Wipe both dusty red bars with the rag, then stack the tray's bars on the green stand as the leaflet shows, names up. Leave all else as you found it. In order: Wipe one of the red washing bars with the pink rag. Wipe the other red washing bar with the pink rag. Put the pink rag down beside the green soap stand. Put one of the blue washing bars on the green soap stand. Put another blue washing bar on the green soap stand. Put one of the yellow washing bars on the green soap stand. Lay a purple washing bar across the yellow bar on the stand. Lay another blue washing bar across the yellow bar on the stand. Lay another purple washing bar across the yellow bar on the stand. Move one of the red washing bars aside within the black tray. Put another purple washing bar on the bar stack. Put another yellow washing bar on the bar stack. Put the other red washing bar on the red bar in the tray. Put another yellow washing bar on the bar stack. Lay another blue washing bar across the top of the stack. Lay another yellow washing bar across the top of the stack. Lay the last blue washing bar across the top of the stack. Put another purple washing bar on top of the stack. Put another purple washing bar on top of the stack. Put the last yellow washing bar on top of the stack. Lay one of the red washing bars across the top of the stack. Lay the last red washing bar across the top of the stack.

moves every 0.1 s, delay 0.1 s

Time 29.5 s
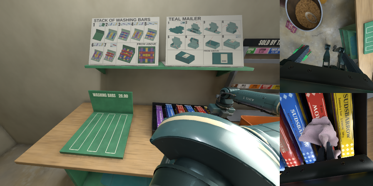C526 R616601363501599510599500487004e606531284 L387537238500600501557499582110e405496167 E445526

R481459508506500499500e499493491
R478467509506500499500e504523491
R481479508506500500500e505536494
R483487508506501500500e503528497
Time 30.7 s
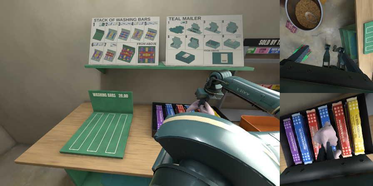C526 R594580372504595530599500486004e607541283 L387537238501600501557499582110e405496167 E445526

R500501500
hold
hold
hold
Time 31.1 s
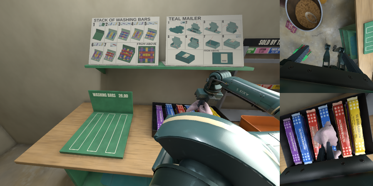C526 R594580372504595530599500487004e607541283 L387537238501600501557499582110e405496167 E445526

hold
hold
hold
hold
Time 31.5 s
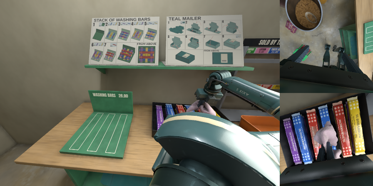C526 R594580372504595530599500487004e607541283 L387537238501600501557499582110e405496167 E445526

hold
hold
hold
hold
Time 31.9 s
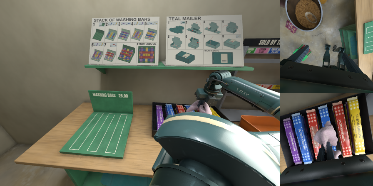C526 R594580372504595530599500487004e607541283 L387537238501600501557499582110e405496167 E445526

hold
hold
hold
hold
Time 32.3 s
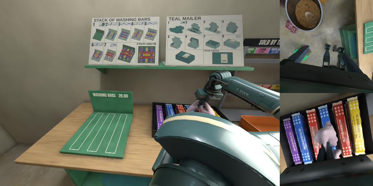C526 R594580372504595530599500487004e607541283 L387537238501600501557499582110e405496167 E445526

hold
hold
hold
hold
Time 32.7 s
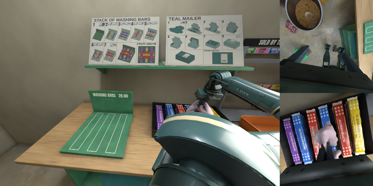C526 R594580372504595530599500487004e607541283 L387537238501600501557499582110e405496167 E445526

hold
R498503505
R496506510
R493512519
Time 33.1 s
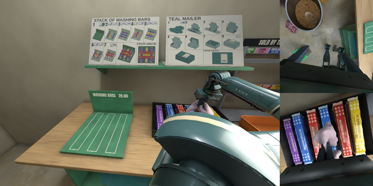C526 R593581374504595530599500487004e607541285 L387537238501600501557499582110e405496167 E445526

R490517527
R486521535499500500500e494504537
R485524538497500500500e491505542
R484526539495500500500e487505547
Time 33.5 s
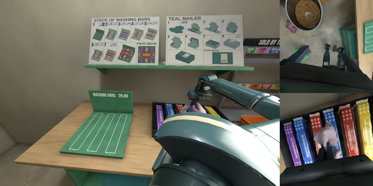C526 R588589387503596528599500487004e605542299 L387537238501600501557499582110e405496167 E445526

R485526538495501500500
R487526533496501500500
R490524525498500500500
R494520515
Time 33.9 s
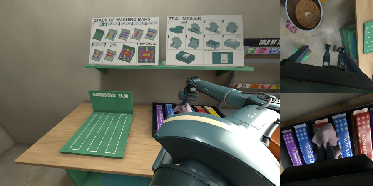C526 R583600401503598522599500486004e598544315 L387537238500600501557499582110e405496167 E445526

R497516507500500501500
R499511502
R500507501
R500504500
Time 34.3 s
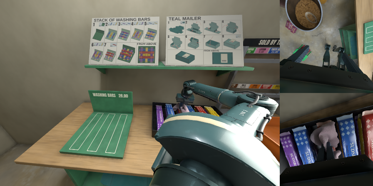C526 R582605403503597522599501486004e597544318 L387537238501600501557499582110e405496167 E445526

hold
hold
hold
R498503488498500500500
R496503474497500500500e509502483
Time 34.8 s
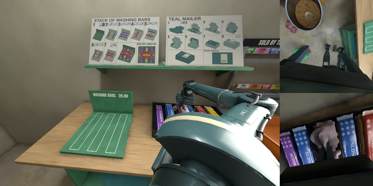C526 R582605402503598522599500486004e597544317 L387537238501600501557499582110e405496167 E445526

R494503458495500500500e514501472
R493503448494500501500e516499466
R492503443493500501500e514495463
R492503444493501501500e512495463
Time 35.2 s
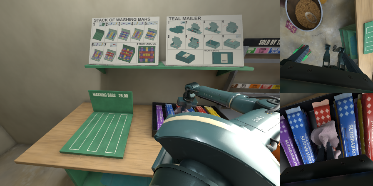C526 R579605383502599517599500487004e603543304 L387537238501600501557499582110e405496167 E445526

R495504451493501501500e509495468
R499503464e506496475
R505503489e502500492
R509503515500500500500
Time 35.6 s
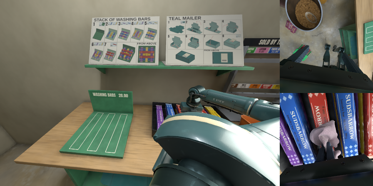C526 R578605370501599512599500486004e606542294 L387537238501600501557499582110e405496168 E445526

R511503538503500499500
R511503551505500499500
R511502555505500499500e488505537
R510502555505500499500e484507536
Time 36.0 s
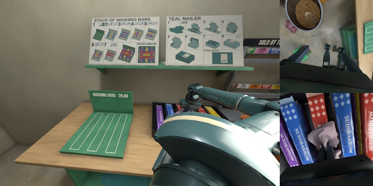C526 R582605388502599516599501487004e602543307 L387537238501600501557499582110e405496167 E445526

R507502547505500498500e485506533
R504502534504500499500
R499502508
R495502483499501500500
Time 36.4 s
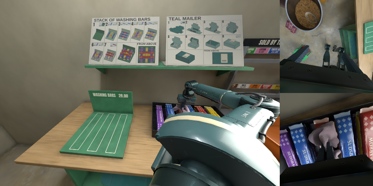C526 R583605401502598521599500487004e598545315 L387537238501600501557499582110e405496167 E445526

R492503462496501500500
R492503449494500501500e514498467
R491503443493500501500e514499463
R491503444493500501500e512499463
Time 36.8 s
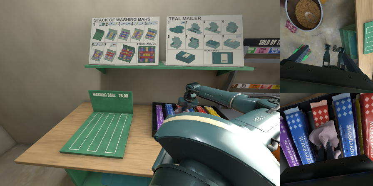C526 R580605383502599516599500487004e603543303 L387537238501600501557499582110e405496167 E445526

R493503452494500501500e508497470
R495501463495500501500
R497491478
R496478491
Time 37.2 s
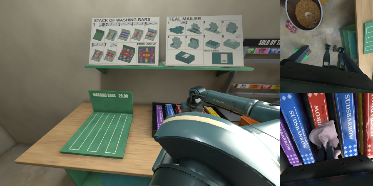C526 R578604368502599511599500487004e606542293 L387537238500600501557499582110e405496167 E445526

R490464502502501500500
R481458508506501499500e498494507
R471461513510500499500
R465468515512500499500
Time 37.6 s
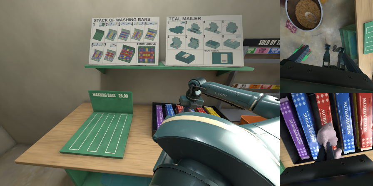C526 R570588370503598518599500486004e605539295 L387537238500600501557499582110e405496167 E445526

R466475514511500499500
R471481512509500499500
R479489509
R485495505502500500500
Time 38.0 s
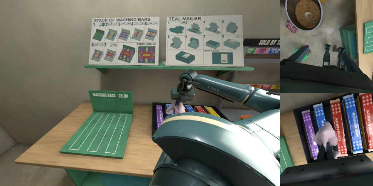C526 R558580375504595530599500486004e604537301 L387537238500600501557499582110e405496167 E445526

R493500503e498504507
R498502501
hold
hold
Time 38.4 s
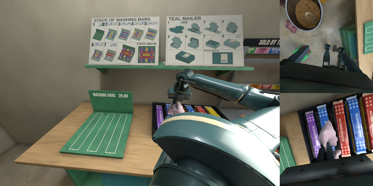C526 R557580376504595531599500486004e603538303 L387537238501600501557499582110e405496167 E445526

R500501500
hold
hold
hold
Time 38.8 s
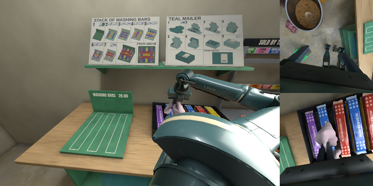C526 R557580376504595531599500486004e603538303 L387537238501600501557499582110e405496167 E445526

hold
hold
hold
hold
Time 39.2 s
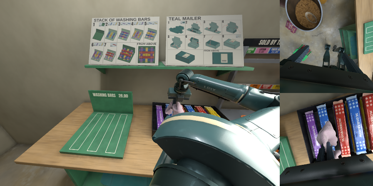C526 R557580376504595531599500486004e603538303 L387537238500600501557499582110e405496167 E445526

hold
hold
hold
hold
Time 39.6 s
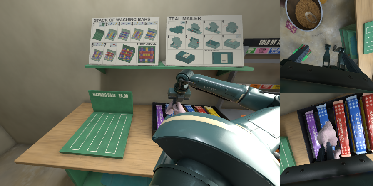C526 R557580376504595531599500486004e603538303 L387537238501600501557499582110e405496167 E445526

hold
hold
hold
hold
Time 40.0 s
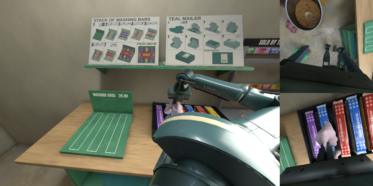C526 R557580376504595531599500486004e603538303 L387537238501600501557499582110e405496167 E445526

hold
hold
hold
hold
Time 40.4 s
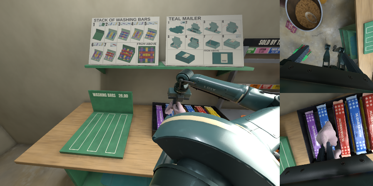C526 R557580376504595531599500486004e603538303 L387537238501600501557499582110e405496167 E445526

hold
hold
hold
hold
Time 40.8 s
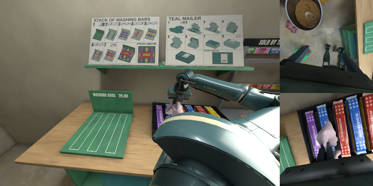C526 R557580376504595531599500486004e603538303 L387537238501600501557499582110e405496167 E445526

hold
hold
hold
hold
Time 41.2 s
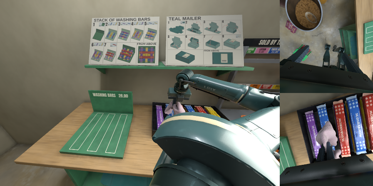C526 R557580376504595531599500486004e603538303 L387537238501600501557499582110e405496167 E445526

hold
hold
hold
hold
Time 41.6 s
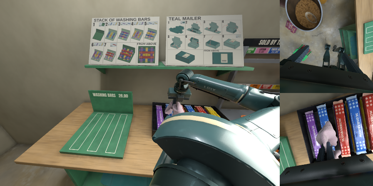C526 R557580376504595531599500486004e603538303 L387537238501600501557499582110e405496167 E445526

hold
R494498499
R487497499
R473498498501498500500
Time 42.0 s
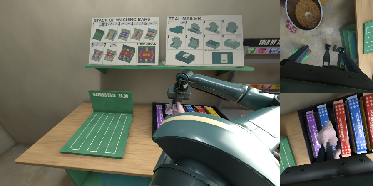C526 R554580376504595531599500486004e603538304 L387537238500600501557499582110e405496167 E445526

R460500497501495501500
R448501497502491502500
R443501496503488502500
R441501496504486502500e483506533
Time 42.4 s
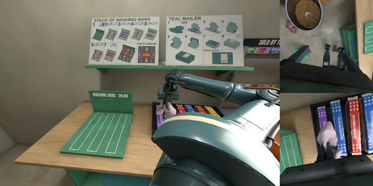C526 R535580375499594534600502498004e598537315 L387537238500600501557499582110e405496167 E445526

R440501496504485503500
R440501497503484503500
R441501496504484503500
R441502496504484503500
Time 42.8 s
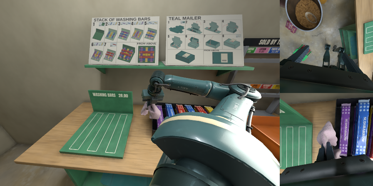C526 R510580374488592538598504520004e588539330 L387537238500600501557499582110e405496167 E445526

R441501496504484503500
R440501496504484503500
R441501496504484503500
R441501495504484503500
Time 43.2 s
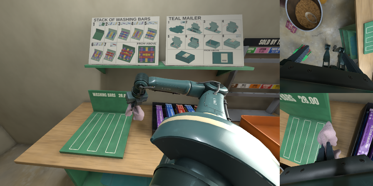C526 R485581372476589539591506541004e573542343 L387537238500600501557499582110e405496167 E445526

R441501495504484503500
R441501495504484503500
R441500496504484503500e457504518
R441500496504484503500e457503514
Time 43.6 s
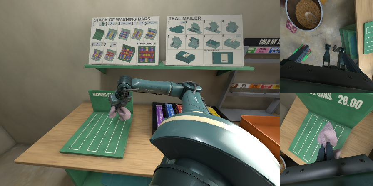C526 R461581370465586537579506561004e554546352 L387537238500600501557499582110e405496167 E445526

R441500495504484503500
R441501495504484503500
R441501495504484503500
R442501495504485503500
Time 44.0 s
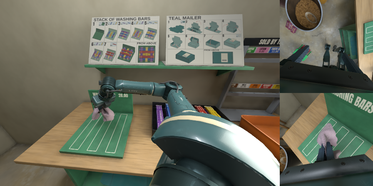C526 R436581368454583532563505578004e535547356 L387536238500600501557499582110e405496167 E445526

R442501495505485503500
R442501495505484504500
R441501495504484503500
R442502496504485503500
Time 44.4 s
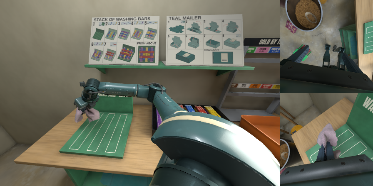C526 R411582366444579525544502590004e516550355 L387536238500600501557499582110e405496167 E445526

R442504496504487503500
R445511496503491502500
R447518496502494501500
R455530497
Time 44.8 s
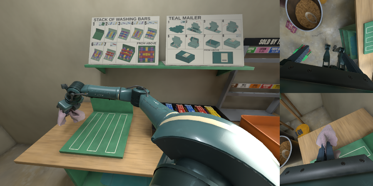C526 R388586364440577519530500595004e496552348 L387536238500600501557499582110e405496167 E445526

R466540498
R482549500
R495551501
R503548501500500501500
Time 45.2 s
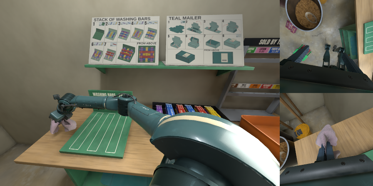C526 R378604363439577520530499595004e487560341 L387536238500600501557499582110e405496167 E445526

R504540500
R503530501
R502521500
R502513500
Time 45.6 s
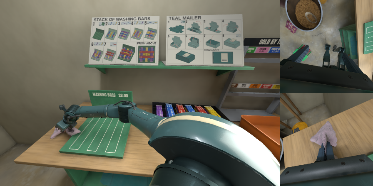C526 R379617363439577519530500595004e487566340 L387536238501600501557499582110e405496167 E445526

R501507500500500500540
R500503500500500500540
R500501500500500500540
R500500500500500500540
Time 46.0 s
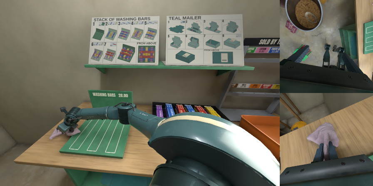C526 R380619363439576520530500595025e487567339 L387536238501600501557499582110e405496167 E445526

R500500500500500500534
hold
hold
hold
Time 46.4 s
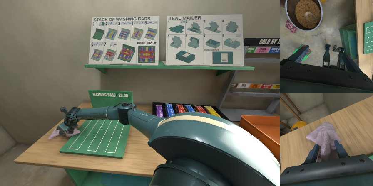C526 R380619363439576520530500595059e487567339 L387536238501600501557499582110e405496167 E445526

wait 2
R500493500
R500485500
R500472501
R501462501
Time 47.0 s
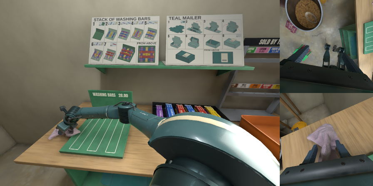C526 R380615363439576520530500595059e488564341 L387536238501600501557499582110e405496167 E445526

R508454501
R517454502499501499500e518476516
R532463505498504498500
R544475507496507497500
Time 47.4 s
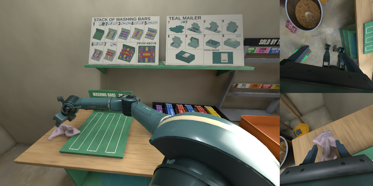C526 R384598364439577520531500595059e495556347 L387537238501600501557499582110e405496167 E445526

R553488509494510497500
R556494509493513496500
R559500509493514495500
R559501509493514495500
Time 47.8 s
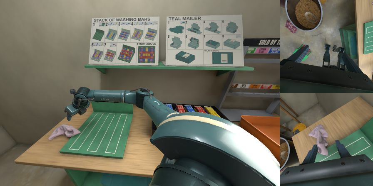C526 R406592367446581523546505589059e514554354 L387537238501600501557499582110e405496167 E445526

R559502509493515495500
R558502509492515495500
R558503509492515495500
R558503509493514495500
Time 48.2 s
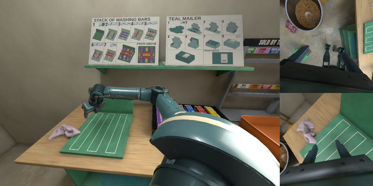C526 R431593371456587525563510577059e532552356 L387537238501600501557499582110e405496167 E445526

R559502509493514495500
R559501508493514495500
R558501508493515495500
R558502508493515495500
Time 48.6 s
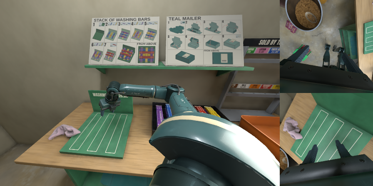C526 R455593374467591524578512561059e550549353 L387537238501600501557499582110e405496167 E445526

R558501509493515496500
R558501509493514496500
R558501508493514495500
R558501508493514495500
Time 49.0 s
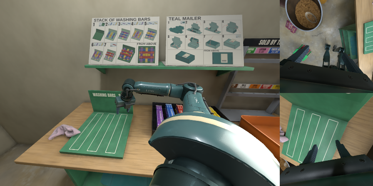C526 R479593378477595521590512542059e567545347 L387537238501600501557499582110e405496167 E445526

R558501508493515495500
R558500508493515495500e529491480
R558500508493514495500e528493479
R558500508493514495500e525495479
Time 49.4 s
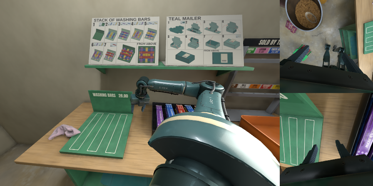C526 R503593381487598515597509521059e579540338 L387537238501600501557499582110e405496167 E445526

R557500508493514495500
R558501508493514495500
R558501507493514495500
R558500507494513496500
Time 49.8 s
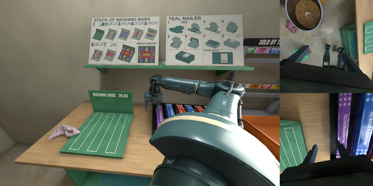C526 R527594384496600506600504501059e588538330 L387537238501600501557499582110e405496167 E445526

R556500508496510497500
R553500508497507497500
R546500507
R537501506
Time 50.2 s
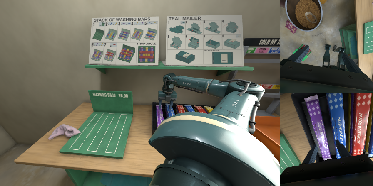C526 R550594386500600500599500487059e592535323 L387537238501600501557499582110e405496167 E445526

R526503504e505501493
R516504503e504502494
R508504501e502501497
R503504500e501502499
